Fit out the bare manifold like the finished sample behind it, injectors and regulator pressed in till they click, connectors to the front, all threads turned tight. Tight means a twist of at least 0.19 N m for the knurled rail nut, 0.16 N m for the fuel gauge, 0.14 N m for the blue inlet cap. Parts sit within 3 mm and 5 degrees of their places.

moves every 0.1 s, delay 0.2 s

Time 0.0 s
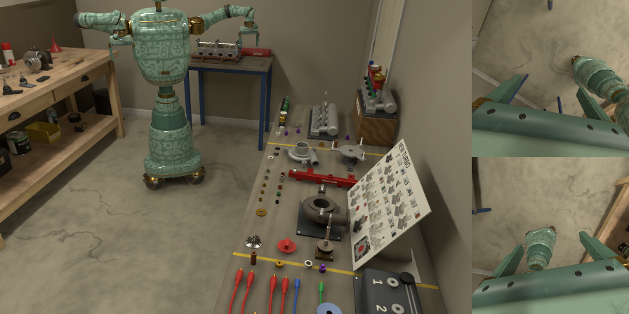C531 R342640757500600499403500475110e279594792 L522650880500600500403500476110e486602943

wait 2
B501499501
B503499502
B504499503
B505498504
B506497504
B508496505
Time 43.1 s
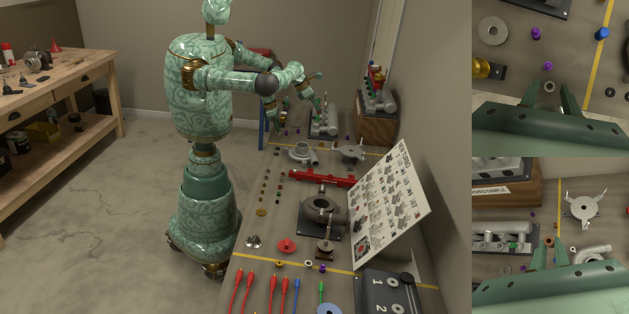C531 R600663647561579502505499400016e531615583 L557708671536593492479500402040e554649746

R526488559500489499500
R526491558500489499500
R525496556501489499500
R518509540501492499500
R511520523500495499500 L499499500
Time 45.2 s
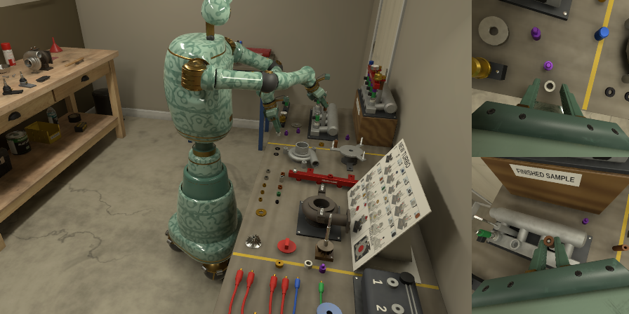C531 R617682685559579518530500405016e534629625 L557708671536593492479500402040e554649746

hold
hold
R500500500500500500515 L500506500
L500511500
L499512500
L498511499500501499500
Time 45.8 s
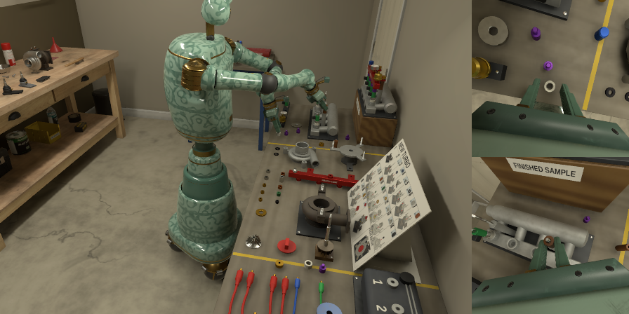C531 R617683686559579518530500405031e533630625 L557710671536593492479500402040e554651746

L499506499
L500502500
hold
hold
L499499500500500500460
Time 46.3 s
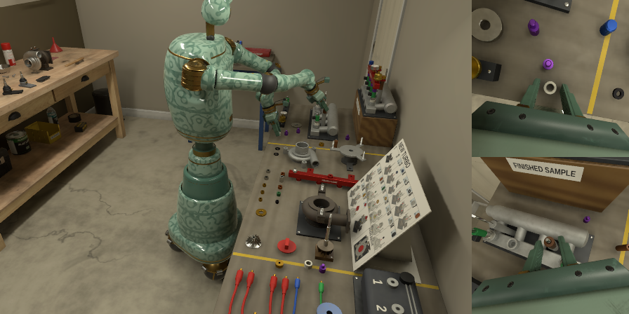C531 R617683686559579518530500405031e533630625 L557714671537592492478500402040e553653746

hold
hold
hold
R500497500500500500509
R500486500
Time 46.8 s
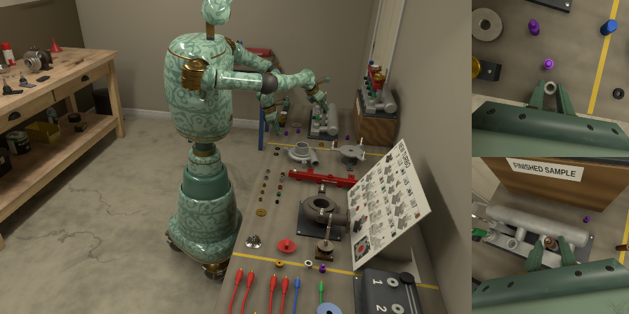C531 R617683686559579518530500405031e533630625 L557714671537593492478500402023e553653746

R499474498 L499497500
R496466491500501502500 L499486500
R493466481499503505500 L502474501
R490481467498505508500 L513471510
R487497456497507511500 L526474520
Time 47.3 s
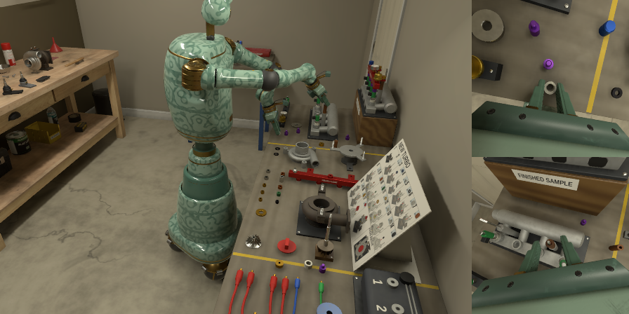C531 R616672683558580517529500404040e535621619 L557710671537592492478500402023e554650746

R485506451497508512500 L534481526
R484508450497508513500 L538486529
R484508450498508513500 L538489530
R484509451498508512491 L538489531
R485514453498508512500 L539489531
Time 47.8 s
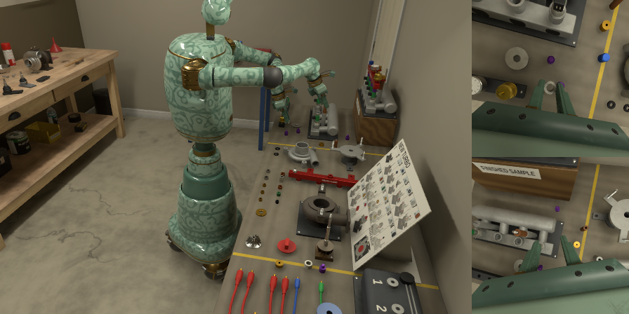C531 R609671659542590507516500401040e535616602 L573698683537593492478500402023e552640762

R487519458499507511508 L539489531
R491523472499504508500 L539489531
R495524487 L539489530
R498515497500501501500 L539489531e495489510
Re499507499 L538489531
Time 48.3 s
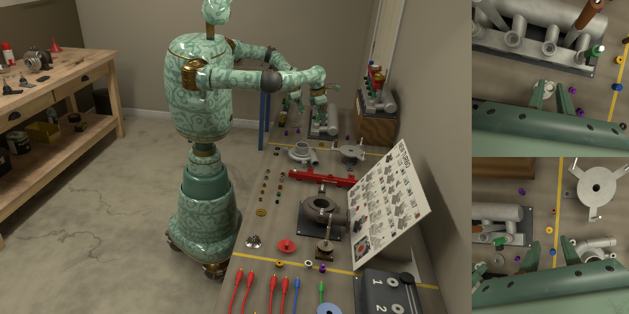C531 R603681639526596501505500400040e533619592 L595693700537593492478500402023e547635773

L538493530
L534501527
R500500500 L523512519
L510520509
L502514502
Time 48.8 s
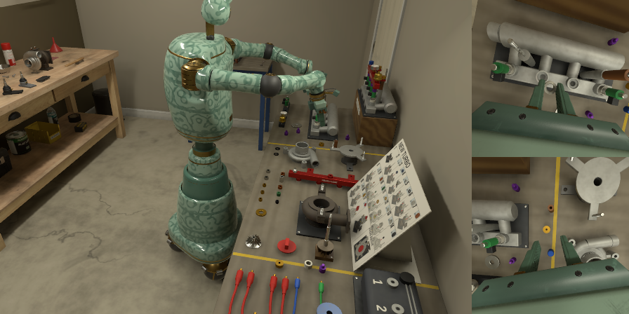C531 R603683638526597501504500400040e533621592 L615690716537593492478500402023e546633774

L500505500
hold
hold
L499505499
L499511499
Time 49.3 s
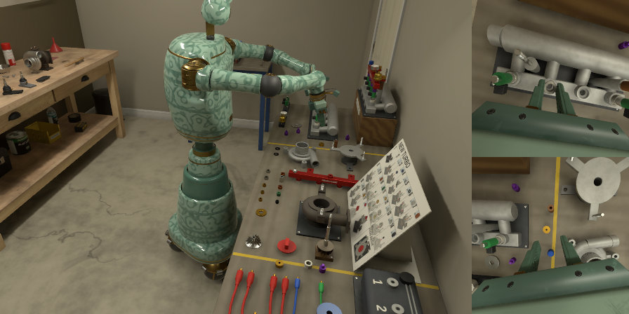C531 R603683639526597501504500400040e533621592 L617696717537593492478500402023e546635774

L499513500
L499511500
L499506500
hold
hold
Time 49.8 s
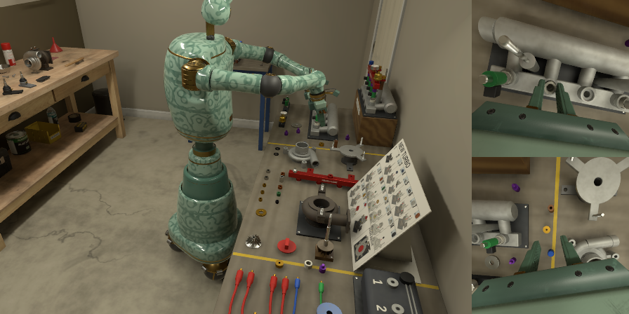C531 R603683639526597501504500400040e533621592 L616701717537593492478500402023e546637773

L500500500500500500514
hold
hold
hold
hold
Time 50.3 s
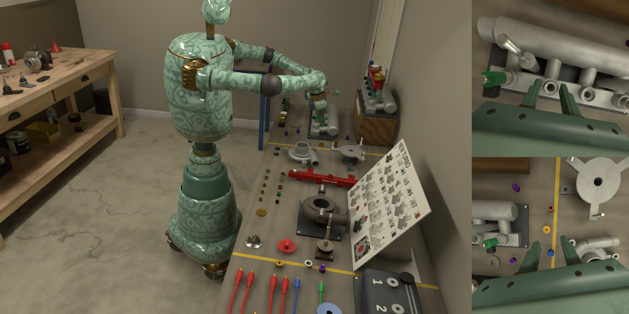C531 R603683639526597501504500400040e533621592 L616701717537593492478500402037e546637773

hold
L499492500
L499479500
L499470507500501501500
L496467518500503502500
L495469530501506503500
L493474539501507504500
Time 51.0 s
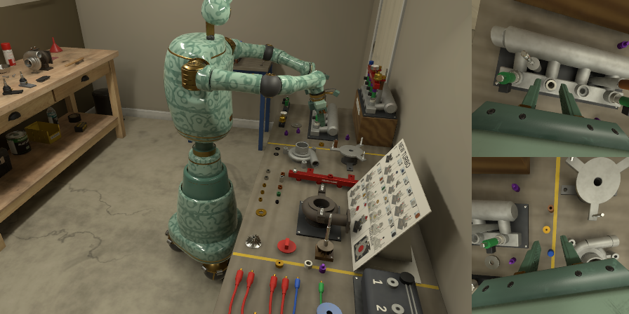C531 R603683638526597501504500400040e533621592 L616690720536593491476500403037e545632777

L492477543501508504500
L492478543502508504500
L494487536502507503500
L496502524501505502500
L497510514
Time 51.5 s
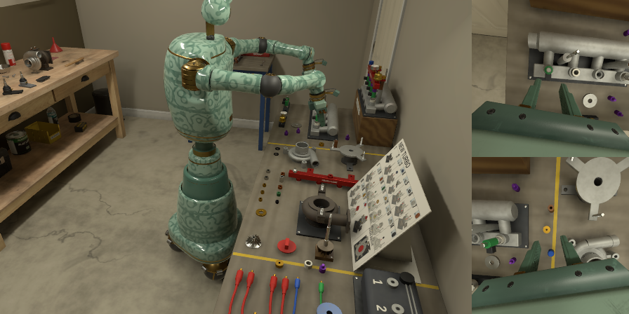C531 R603683639526597501504500400040e533621592 L612678742528595489463500407037e535626787

L499506505500500501500
hold
hold
L499499500
B500498501
